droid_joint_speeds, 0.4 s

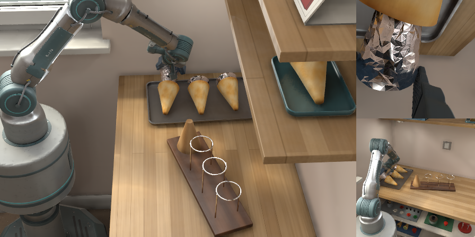R joints 3 35 97 46 68 -100, 573 139 96, -13 67 -73, -93 18 33, 82. Torso joints 125. Base. Camera 149 -1480 1291, 22 72 -66, 96 -29 0

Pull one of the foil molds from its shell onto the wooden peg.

[0.13, -0.11, 0.08, 0.67, 0.35, -0.54, 0.10, 0.000, 0.000, 0.000, 0.000]
